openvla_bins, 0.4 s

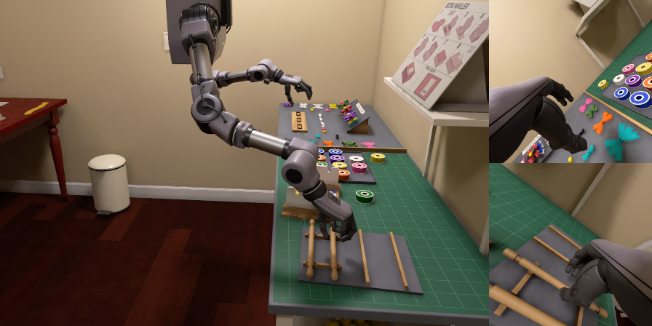R 245 195 1123, 1 92 39, 98 6 -17, 29, tips 15 25 124, 22 69 125, 5 69 125, -11 40 66, -27 38 59. L 263 -298 1945, 42 85 31, -85 25 46, 73, tips 15 -3 125, 24 -90 126, 5 -91 125, -11 -40 66, -27 -38 59. Base. Camera 670, 0 -93 -38

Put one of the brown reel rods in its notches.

128 145 134 128 127 129 64 128 131 128 128 126 128 128 127 128 128 128 128 128 128 128 128 128 128 128 128 128 194 128 128 128 128 128 128 128 128 128 128 128 128 128 128 128 128 128 128
